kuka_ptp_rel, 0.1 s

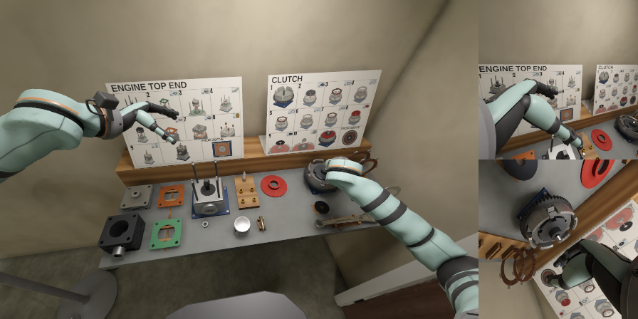R joints 15 50 -17 112 25 -92 -15, 490 -451 983, 33 -92 -21, 74 39 -55, 10, tips 13 24 105, 13 56 106, 6 37 62. L joints 58 65 -36 123 80 -61 108, 479 88 1195, 6 -78 -62, -100 -4 -4, 81, tips 13 10 103, 18 -89 104, 3 -89 105. Torso joints 315. Base. Camera 105 -12 1447, 69 -11 -71, -14 -99 1

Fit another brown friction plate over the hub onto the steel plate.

R: PTP_REL {A1 0.52, A2 -1.07, A3 1.60, A4 -1.14, A5 0.48, A6 -0.43, A7 1.82}
R: GRIP(9.8)
